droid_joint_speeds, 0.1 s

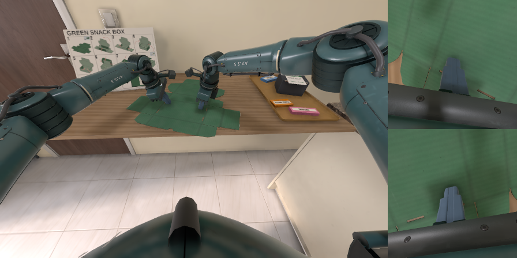R joints 109 10 -125 62 -63 56 -28, 631 -60 917, 27 15 -95, 92 -34 21, 0. L joints 86 18 -82 52 -92 68 -71, 677 93 918, 32 -31 -89, -91 18 -39, 0. Torso joints 327. Base. Camera 111 -4 1261, 73 -3 -68, -5 -100 0

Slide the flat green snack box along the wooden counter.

[0.07, 0.26, 0.07, 0.39, 0.04, 0.12, -0.28, 1.00, 0.05, 0.17, -0.07, 0.57, 0.05, 0.35, 0.64, 1.00, 0.000, 0.000, 0.000, 0.00]
